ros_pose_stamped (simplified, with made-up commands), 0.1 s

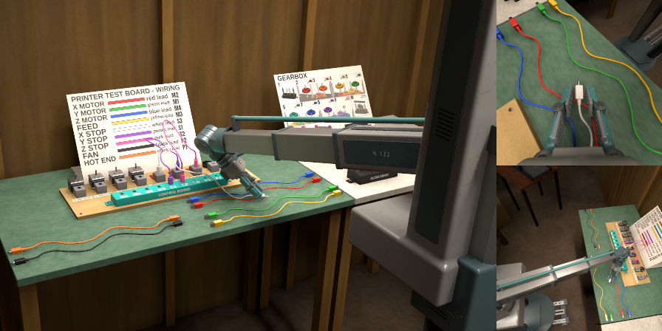R 734 102 824, -40 -57 -72, -82 57 0, 24. Base. Camera -798 1046 1691, 79 -47 -40, -49 -87 4
pose: {position: {x: 0.7337, y: 0.1017, z: 0.8243}, orientation: {x: 0.429, y: -0.822, z: 0.173, w: 0.332}}
gripper: {position: 0.0241}
base: {forward: 0.0000, left: 0.0000, turn_left: 0.000}

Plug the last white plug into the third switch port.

gripper: {position: 0.0001}
base: {forward: -0.0001, left: 0.0000, turn_left: 0.000}
